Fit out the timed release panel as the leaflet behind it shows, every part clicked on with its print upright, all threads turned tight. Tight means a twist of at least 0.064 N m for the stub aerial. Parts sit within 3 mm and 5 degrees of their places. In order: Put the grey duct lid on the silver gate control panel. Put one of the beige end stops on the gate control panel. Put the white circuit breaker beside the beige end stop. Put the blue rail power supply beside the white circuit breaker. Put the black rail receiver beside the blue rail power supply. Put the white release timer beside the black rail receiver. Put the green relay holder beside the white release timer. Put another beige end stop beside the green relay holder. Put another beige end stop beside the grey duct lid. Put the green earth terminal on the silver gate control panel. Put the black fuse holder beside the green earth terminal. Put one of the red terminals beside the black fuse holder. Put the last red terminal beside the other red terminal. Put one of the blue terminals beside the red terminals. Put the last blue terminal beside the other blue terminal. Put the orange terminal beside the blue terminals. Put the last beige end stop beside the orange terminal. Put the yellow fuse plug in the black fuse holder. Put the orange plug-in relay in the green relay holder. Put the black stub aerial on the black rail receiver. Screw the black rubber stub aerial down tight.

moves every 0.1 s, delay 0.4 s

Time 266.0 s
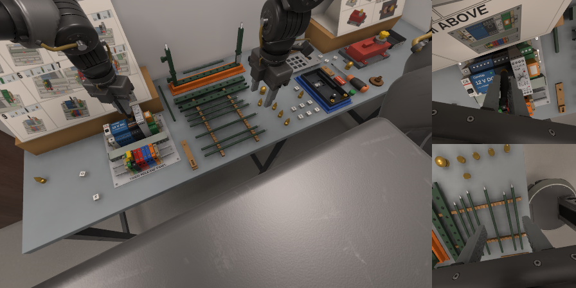C561 R539605350500600499545500411059e597516352 L432620349500600500598500480014e411522297

L500500500501557499500e497500499
L500500500501557499500
L500500500500557499500
L500499500500553500500
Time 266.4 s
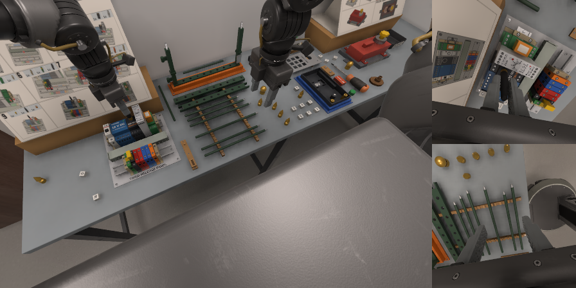C561 R539605350500600499545500411059e597516352 L432620349500600500552500415014e411521297

L500499500500546500500
L499499500500532500500
L499499500500516500500
hold
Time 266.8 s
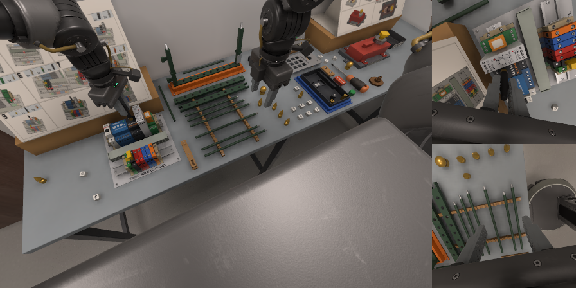C561 R539605351500600499545500411059e597516352 L432620350500600500473500404014e413520297

hold
L500499500500499500510
hold
hold
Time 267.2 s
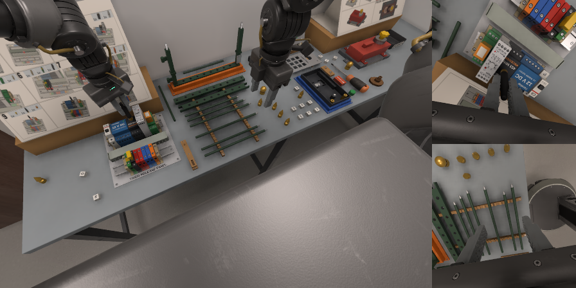C561 R539605350500600499545500411059e597516352 L432620350500600500432500427014e415517297

hold
L500500499500498500500
L500500499500485500500
L500500499500469500500
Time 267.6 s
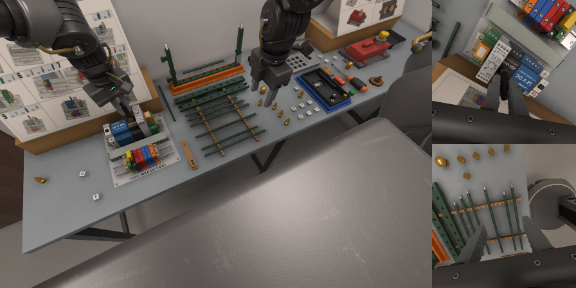C561 R539605350500600499545500411059e597516352 L432620350500600500432500427014e415517297

L499500500500455500500
L499501500500447500500
L500500500500443500500
L500500500500443500500
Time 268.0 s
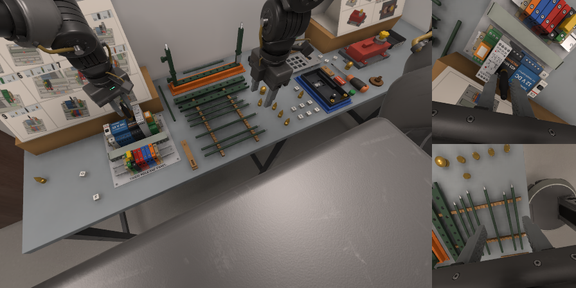C561 R539605351500600499545500411059e597516352 L432620350500600500438500422024e415517297

L500500500500443500500
L500501499499443500500
L500500499499442500500
L500500500499443500500
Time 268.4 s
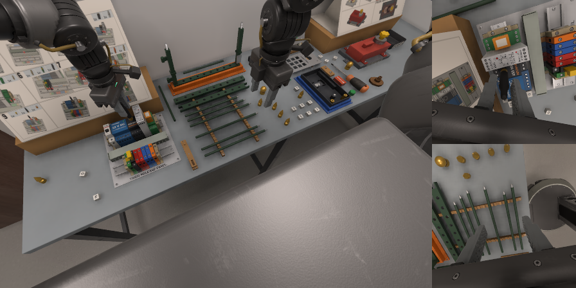C561 R539605350500600499545500411059e597516352 L432620350500600500505500400024e411522297

L500500500500443500500
L500500500500443501500e498506500
L500500500499442501500e502498500
L501499500499443500500
